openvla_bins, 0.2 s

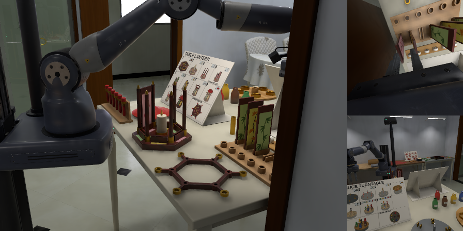R 346 -30 877, -1 94 33, -46 -30 84, 28. Base. Camera 483, 1 -94 -33

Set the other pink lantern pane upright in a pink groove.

140 136 123 128 130 130 65 128 128 128
